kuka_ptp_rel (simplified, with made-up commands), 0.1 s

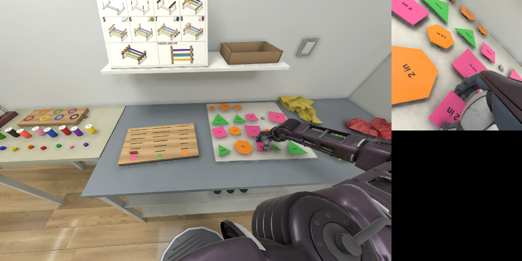R joints 100 106 -124 103 -116 43 -144, 312 -517 25, -16 7 -99, 88 -44 -17, 41, tips 13 13 104, 20 66 105, 5 66 105, -8 34 55, -18 33 50. Torso joints 640. Base. Head -28 47. Camera 120 -41 561, 60 -32 -73, -47 -88 0

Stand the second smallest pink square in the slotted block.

GRIP(41.0)
